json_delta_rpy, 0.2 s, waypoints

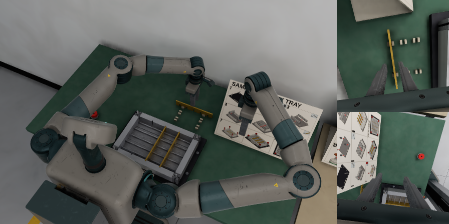R 504 -380 327, 0 0 -100, -100 0 0, 60. L 703 -80 87, 0 0 -100, -100 0 0, 32. Base. Camera -267 -461 1455, 51 28 -81, 44 -90 -3

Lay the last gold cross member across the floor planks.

{"right": {"position": {"x": 0.2, "y": 0.1, "z": -0.1}}, "left": {"position": {"x": 0.0, "y": -0.2, "z": -36.6}}, "base": {"forward": 0.1, "left": 0.0, "turn_left": 0.0}}
